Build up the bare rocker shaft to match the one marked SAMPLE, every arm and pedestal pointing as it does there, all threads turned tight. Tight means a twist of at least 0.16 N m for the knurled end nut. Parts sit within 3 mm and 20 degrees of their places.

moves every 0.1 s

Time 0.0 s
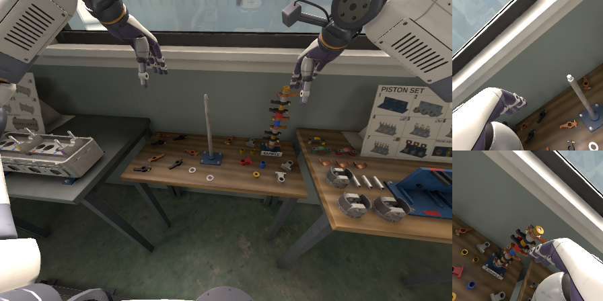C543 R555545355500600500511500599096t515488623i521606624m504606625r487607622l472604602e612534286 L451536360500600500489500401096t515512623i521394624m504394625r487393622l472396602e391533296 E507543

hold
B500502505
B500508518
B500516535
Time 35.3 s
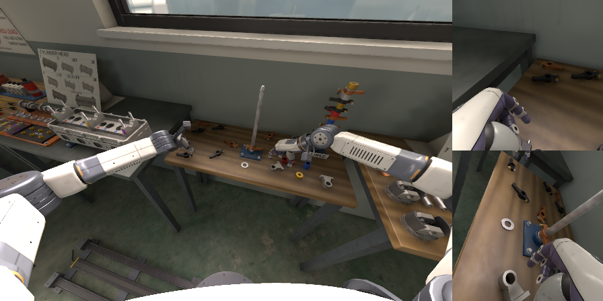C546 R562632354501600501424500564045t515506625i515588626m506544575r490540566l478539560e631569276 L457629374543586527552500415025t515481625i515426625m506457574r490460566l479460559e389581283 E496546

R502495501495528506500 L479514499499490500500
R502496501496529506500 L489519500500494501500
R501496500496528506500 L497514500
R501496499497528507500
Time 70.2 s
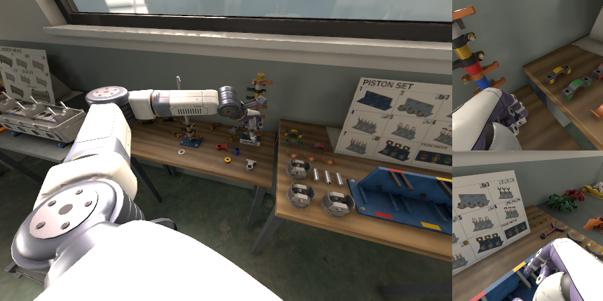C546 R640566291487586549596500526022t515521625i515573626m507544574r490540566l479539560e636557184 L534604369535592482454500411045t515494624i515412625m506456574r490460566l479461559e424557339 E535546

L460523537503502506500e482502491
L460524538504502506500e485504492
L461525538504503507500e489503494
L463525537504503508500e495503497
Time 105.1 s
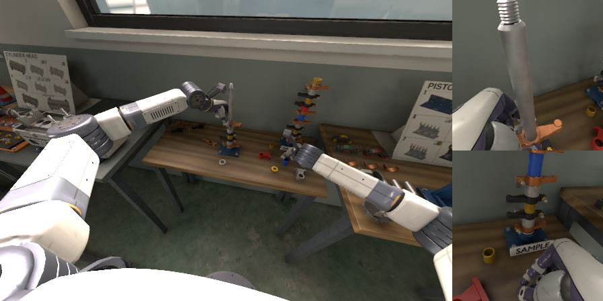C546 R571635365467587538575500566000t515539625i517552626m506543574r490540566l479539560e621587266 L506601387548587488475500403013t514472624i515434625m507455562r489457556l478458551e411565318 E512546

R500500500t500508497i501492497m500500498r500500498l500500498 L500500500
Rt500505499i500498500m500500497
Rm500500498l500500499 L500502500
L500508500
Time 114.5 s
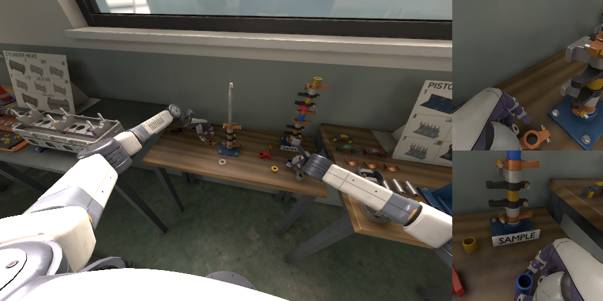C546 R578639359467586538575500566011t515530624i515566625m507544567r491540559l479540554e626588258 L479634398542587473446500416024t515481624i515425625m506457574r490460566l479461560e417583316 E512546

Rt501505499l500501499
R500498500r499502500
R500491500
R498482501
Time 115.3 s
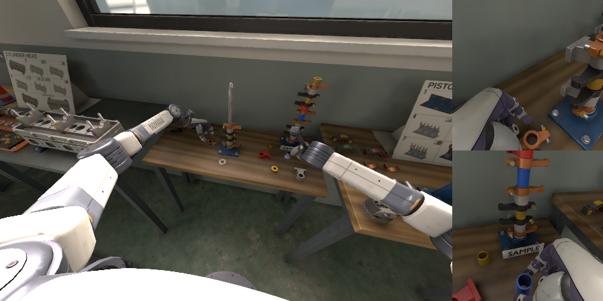C546 R572625361467586538575500566011t515529624i515566625m507544565r490542558l478541553e624584264 L479634398542587473446500416024t515481624i515425625m506457574r490460566l479461560e417583316 E512546

R465452515t500509498i501492499m500501499r500501499l500500499e482484532
R464449514t501510498i502490498m500501498r500501498e479483533
R465448513t501511497i502489497l500500499e477480532
R465448512t501512496i502488496m500500499e475479531
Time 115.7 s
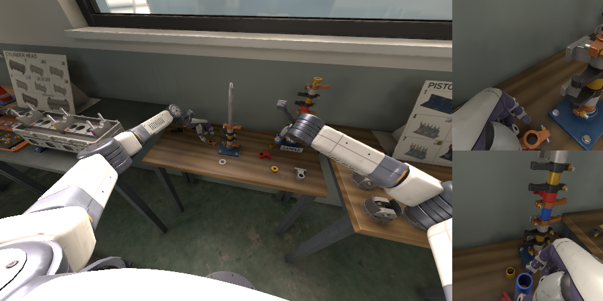C546 R557605367467587538575500566011t515530624i516566625m507545564r490543557l478541552e616576277 L479635398542587473446500416024t515481624i515425625m506457574r490460566l479461560e417583316 E512546

R465447512l500501499e473475531
R464447511t501512497m500500499r500501499e470473530
R465446511i501489497e469472527
R465447511e467468525
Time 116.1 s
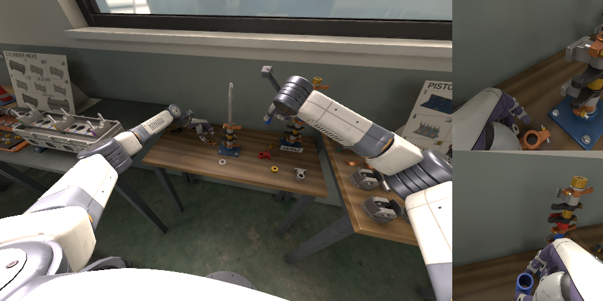C546 R542582372467587537575500566010t515530624i516566625m507545563r490543556l478542551e604566289 L479635398542587473446500416024t515481624i515425625m506457574r490460566l479461560e417583316 E512546

R465448511
R465450511
R464453512
R463456514
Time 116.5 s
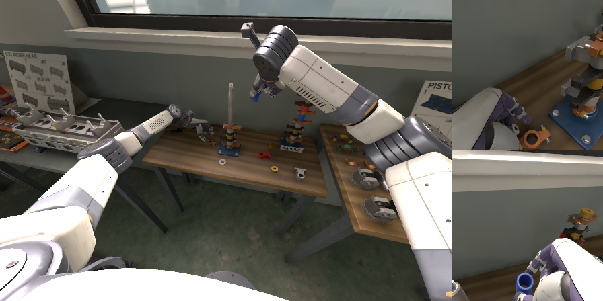C546 R527561377467587537575500566010t515530624i515566625m507545563r490543556l478542551e588552298 L479635398542587473446500416024t515481624i515425625m506457574r490460566l479461560e417583316 E512546

R461462516
R460469517e454470507
R464482516e462471502
R472492515e471476499
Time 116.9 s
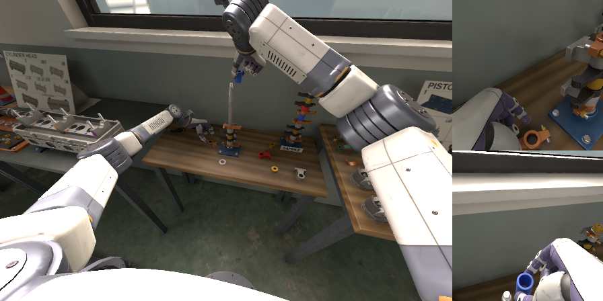C546 R511549384467587537575500566010t515530624i515566625m507545563r490543556l478542551e569539301 L479635398542587473446500416024t515481624i515425625m506457574r490460566l479461560e417583316 E512546

R486498509e484486499
hold
R501500501
R501500500
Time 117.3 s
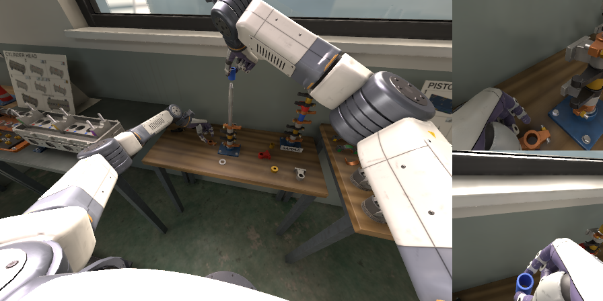C546 R507548386467587537575500566010t515530624i515566625m507545563r490543556l478542551e564536301 L479634398542587473446500416024t515481624i515425625m506457574r490460566l479461560e417583316 E512546

R500501500t502514496i502487497 L500501500
R500506500t502517494i502484495e503499500 L501507501
R500512501i503483495e505497499 L503514503
R501518501t501518494i503482494e507497499 L503517503
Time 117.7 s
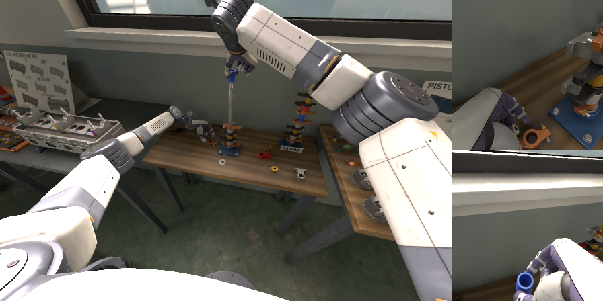C546 R507551386467587538575500566009t516531624i515566625m507545563r490543556l478542551e566536301 L480637399542587473446500416024t515481624i515425625m506457574r490460566l479461560e419584316 E512546

R500521500e507498499 L502516502t500496501i500505500
R500523500e506500500 L500511500
R500526500e506506501 L500506499t500496500i500506500
R501537500e508516502 Lt500495500i500506500
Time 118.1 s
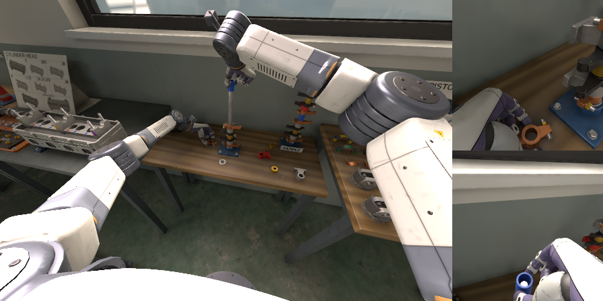C546 R507560386467587538575500566009t516531624i515565625m507545563r490543556l478542551e569536301 L480642399542587473446500416018t515477625i515430626m506457574r490460566l479461560e422586316 E512546

R501547501e508523503 Lt500495500i500506500
R501556501e506528504 Lt500495500i500500499
R501558501e507530502 Lt500497499i500504499
R501555501e505528501 Lt500490497i501512497m500500498r500500498l500499498
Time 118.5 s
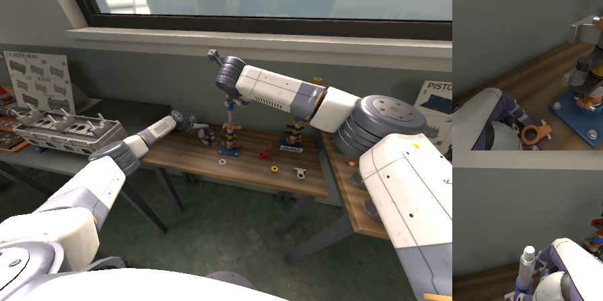C546 R507582386467587538575500566010t516530624i515564624m507545563r490543556l478542551e571547302 L480642399542587473446500416014t515473625i515432625m506457575r490460566l479461560e422586316 E512546

R501547501e502525501 Lt501484495i503519495m500500497r500500497l501500497
R501533501e502518500 Lt501482495i503520494m500500497r500500497l501500497
R501522501t500514496i502488497e500511500 Lm500500497r500500497l501500497
R501512501t500505499i501496499 L500497500t502481494m500500497r500500497
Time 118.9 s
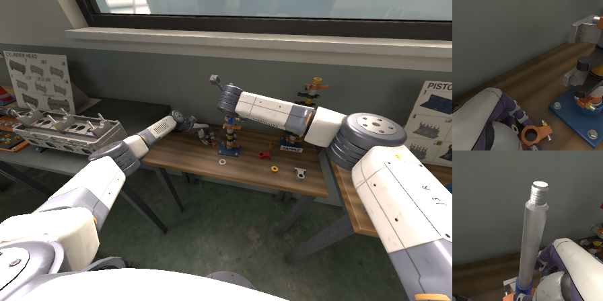C546 R507597386467586538575500566010t516530624i515564624m507545563r490543556l478542551e572555302 L480642399542587473446500416012t515473624i515435625m506457571r490460562l479461556e422586316 E512546

R501505501t500499500i500501500 L500493501i503518494m500500497r500500497l500500498
Rt500497500i500503500 L500487501m500500497r500499497l500500498
R500500500t500496499i500506500 L500484500
Rt500494499i500506500m500499505r500498503l501498503 L500485500t502482495m500500497r500499498l500499498
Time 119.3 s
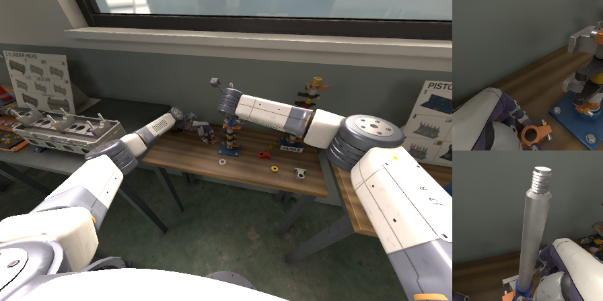C546 R507599386467587538575500566016t516526624i515567625m507545563r490543556l478542551e572556302 L480638399542587473446500416012t515473624i516435625m506456567r490459559l479461553e420585316 E512546

Ri500504501m499499506r500499503l501497504 L500488500
Rt499497501m499500506r500498506l500499503 L500493500m500500497r500499498
Rt499500501m500500506r500499503l500500502
Rm500500505r500500502 Lm500499498r500499499l500499499
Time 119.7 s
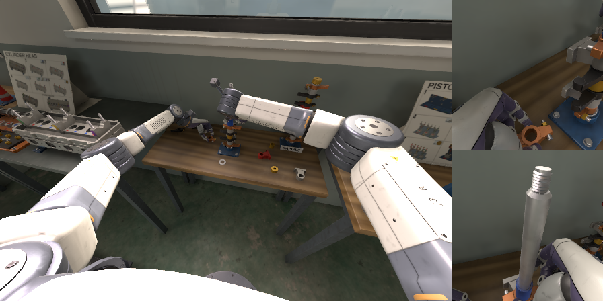C546 R507599386467587538575500566022t515521625i515572626m506544570r490541562l478540555e572556302 L480635399542587473446500416012t515473624i516435625m506456564r490459557l478460552e419583316 E512546

Rm500499503r500500502l501500502
R501498498m500500502 L500498500500499500500
R507493492r500500502l500500502 L498488501500494500500m500499500r499499499l500499500
R514487484r500500502l500500502 L495474503500488500500
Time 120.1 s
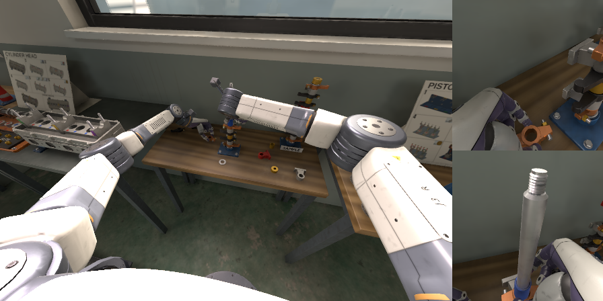C546 R508597385467587537575500566021t515522625i515572626m506544574r490541564l478540557e574555302 L480633399543587474449500414013t515473624i516435625m506455563r490458556l478459551e417583315 E512546

R524485476500498500500 L495457504500481500500e470476494
R532486470500495500500 L497445504500476500500e469466495
R543491466500490500500r500499501l500499501 L502438503500474500500
R550496465499486500500e568497468 L507437502500474500500e488480498
